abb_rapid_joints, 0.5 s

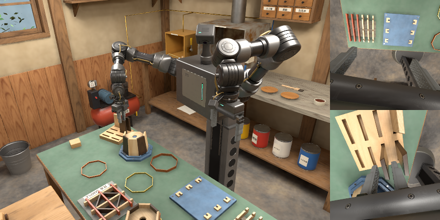R joints 113 43 -126 119 -65 6 46, 458 -312 121, 0 0 -100, -89 -45 0, 27. L joints -5 140 11 102 -78 49 115, 381 506 424, 0 0 -100, 0 -100 0, 110. Torso joints 735. Base. Camera 973 1084 920, -46 -77 -45, -85 53 -3
T_ROB_R: MoveAbsJ [113.5,42.6,-125.8,119.3,-65.1,5.7,46.1], vmax, fine, tool0;
T_ROB_R: g_MoveTo 26.7;
T_ROB_L: MoveAbsJ [-4.9,140.3,10.5,102.3,-78.4,49.0,114.8], vmax, fine, tool0;
T_ROB_L: g_MoveTo 110.0;
Set_torso [734.7];
Set_base [0.0,0.0,0.0];

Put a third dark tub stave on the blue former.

T_ROB_R: MoveAbsJ [112.9,42.6,-125.8,119.1,-64.8,5.1,45.9], vmax, fine, tool0;
T_ROB_R: g_MoveTo 0.0;
T_ROB_L: MoveAbsJ [-5.0,140.3,10.6,102.3,-78.4,49.1,114.8], vmax, fine, tool0;
